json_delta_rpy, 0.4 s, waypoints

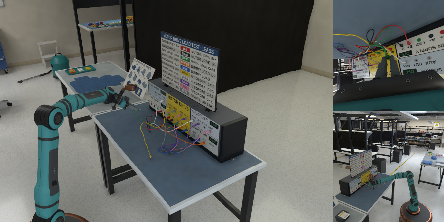R 843 244 168, 70 -43 -57, 52 85 -1, 11. Camera -125 -1305 1070, 56 69 -46, 77 -64 -2

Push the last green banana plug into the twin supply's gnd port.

{"arm": {"position": {"x": 38.0, "y": 71.2, "z": 4.3}, "rotation": {"roll": 0.2, "pitch": -0.3, "yaw": 20.8}, "grip": 0.00}}
